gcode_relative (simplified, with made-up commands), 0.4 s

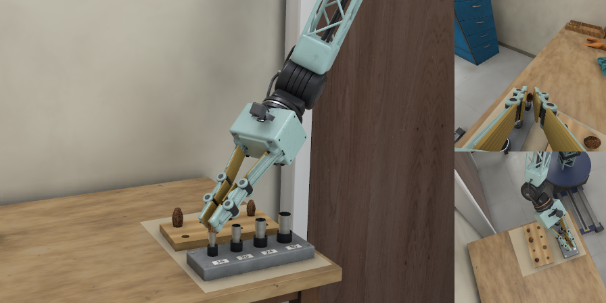R 856 -433 882, 72 29 -63, 38 -93 0, 14. Camera 1323 561 1311, -43 -86 -27, -90 44 1

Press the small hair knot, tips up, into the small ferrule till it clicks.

G91 G1 X-0.1 Y-0.4 Z6.4 A0.1 B-0.1 C0.1 S29.1
